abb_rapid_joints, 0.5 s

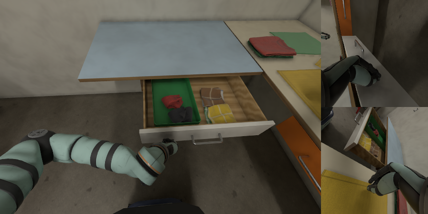R joints 60 62 60 40 84 -147 -55, 484 -683 208, 20 -24 -95, 52 85 -10, 3, tips 13 32 104, 18 47 105, 3 47 105. L joints 70 27 -82 122 38 -93 37, 411 -52 51, 63 19 -75, -9 98 17, 0, tips 12 -40 102, 18 -43 105, 3 -41 105. Torso joints 127. Base. Head -5 38. Camera 227 -10 567, 57 -7 -82, -8 -100 2
T_ROB_R: MoveAbsJ [59.6,62.4,59.7,40.1,84.4,-146.8,-54.9], vmax, fine, tool0;
T_ROB_R: g_MoveTo 2.7;
T_ROB_R: Set_thumb [12.8,31.9,104.2];
T_ROB_R: Set_index [18.2,47.0,105.5];
T_ROB_R: Set_middle [3.4,47.3,105.1];
T_ROB_L: MoveAbsJ [69.6,27.4,-81.7,122.0,38.2,-92.7,37.1], vmax, fine, tool0;
T_ROB_L: g_MoveTo 0.0;
T_ROB_L: Set_thumb [11.5,-39.6,102.4];
T_ROB_L: Set_index [18.3,-42.6,105.1];
T_ROB_L: Set_middle [3.1,-40.6,104.6];
Set_torso [127.5];
Set_base [0.0,0.0,0.0];
Set_head [-5.0,38.1];

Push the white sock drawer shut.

T_ROB_R: MoveAbsJ [59.6,62.4,59.6,40.0,84.2,-146.7,-55.0], vmax, fine, tool0;
T_ROB_R: g_MoveTo 3.3;
T_ROB_R: Set_thumb [12.7,31.7,104.2];
T_ROB_R: Set_index [18.1,47.4,105.6];
T_ROB_R: Set_middle [3.4,47.9,105.1];
T_ROB_L: MoveAbsJ [71.0,28.3,-81.1,117.7,35.1,-87.7,34.4], vmax, fine, tool0;
T_ROB_L: Set_thumb [12.4,-37.0,102.8];
T_ROB_L: Set_index [18.4,-41.4,104.7];
T_ROB_L: Set_middle [3.1,-41.6,104.6];
Set_base [-0.1,0.0,0.0];
